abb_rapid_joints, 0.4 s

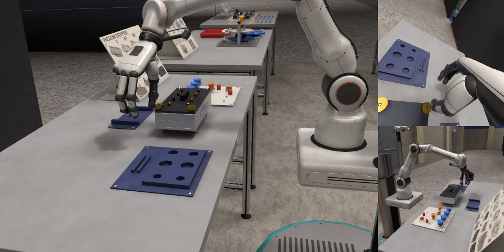R joints -5 21 85 18 72 -100, 657 180 109, 0 0 -100, 36 93 0, 65, tips 23 29 176, 34 115 178, 9 115 178, -14 57 94, -30 55 84. Torso joints 374. Base. Camera 252 1203 468, 23 -90 -37, -97 -23 -4
MoveAbsJ [-4.7,21.4,85.3,18.0,72.3,-99.5], vmax, fine, tool0;
g_MoveTo 65.1;
Set_thumb [23.1,28.6,176.1];
Set_index [33.8,114.9,178.0];
Set_middle [9.1,115.0,177.9];
Set_ring [-14.1,57.3,93.7];
Set_little [-30.4,55.1,84.3];
Set_torso [373.9];
Set_base [0.0,0.0,0.0];

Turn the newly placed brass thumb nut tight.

MoveAbsJ [-3.6,16.5,92.1,19.3,71.2,-101.8], vmax, fine, tool0;
g_MoveTo 78.6;
Set_thumb [18.3,14.7,176.4];
Set_index [33.8,115.1,178.0];
Set_middle [9.0,114.2,177.8];
Set_ring [-14.0,56.9,93.2];
Set_little [-29.8,55.4,84.0];
Set_base [0.2,-0.2,0.0];
